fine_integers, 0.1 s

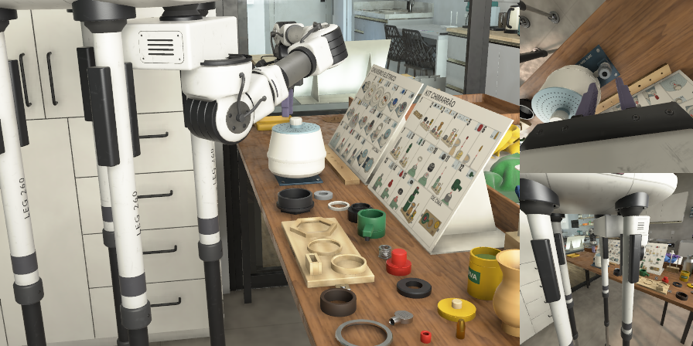R 142 633 164, -1 0 -100, -11 99 0, 34. Base. Camera 764 -1039 527, -38 88 -29, 92 38 -3
14216,63327,16393,1770,-31315,-35,3371,0,0,0

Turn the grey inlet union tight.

13043,64047,20496,1774,-31323,-38,6971,-2,-6,-1
